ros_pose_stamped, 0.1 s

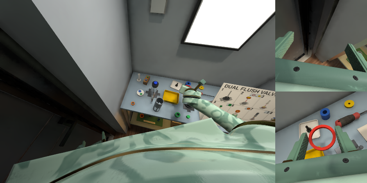R 375 -437 147, 61 -55 -57, -68 -74 -1, 57. L 211 242 24, 76 20 -61, 25 -97 0, 110. Base. Camera 92 -15 671, 53 -11 -84, -21 -98 0
right_pose: {position: {x: 0.3748, y: -0.4374, z: 0.1470}, orientation: {x: 0.825, y: -0.325, z: 0.432, w: 0.164}}
right_gripper: {position: 0.0569}
left_pose: {position: {x: 0.2108, y: 0.2416, z: 0.0236}, orientation: {x: -0.891, y: -0.114, z: -0.436, w: 0.058}}
left_gripper: {position: 0.1100}
base: {forward: 0.0000, left: 0.0000, turn_left: 0.000}

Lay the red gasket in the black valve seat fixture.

right_pose: {position: {x: 0.3275, y: -0.4589, z: 0.1632}, orientation: {x: 0.801, y: -0.379, z: 0.420, w: 0.198}}
right_gripper: {position: 0.0511}
left_pose: {position: {x: 0.2108, y: 0.2415, z: 0.0236}, orientation: {x: -0.891, y: -0.114, z: -0.436, w: 0.058}}
base: {forward: 0.0001, left: -0.0001, turn_left: 0.000}
